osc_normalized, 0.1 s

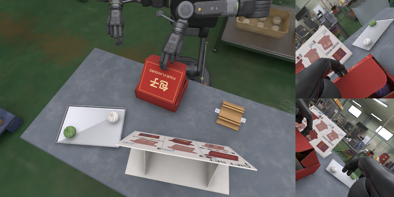R 462 -352 205, 42 6 -90, 89 14 43, 66, tips 15 6 125, 24 87 125, 6 87 125, -10 40 66, -21 39 60. L 545 -115 176, 13 -3 -99, -95 28 -14, 64, tips 15 -7 124, 24 -86 125, 6 -87 125, -9 -41 66, -22 -39 59. Base. Camera 1151 -68 857, -50 -13 -85, -17 98 -5

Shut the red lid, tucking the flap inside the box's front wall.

[0.000, 0.000, 0.000, 0.000, 0.000, 0.000, -0.37, 0.000, 0.000, 0.000, 0.000, 0.000, 0.000, 0.000, 0.000, 0.000, 0.000, 0.000, 0.000, 0.000, 0.000, 0.000, -0.003, -0.001, -0.056, 0.000, 0.000, 0.000, -0.33, 0.000, 0.000, 0.000, 0.000, 0.000, 0.000, 0.000, 0.000, 0.000, 0.000, 0.000, 0.000, 0.000, 0.000, 0.000, 0.000, 0.000, 0.000]
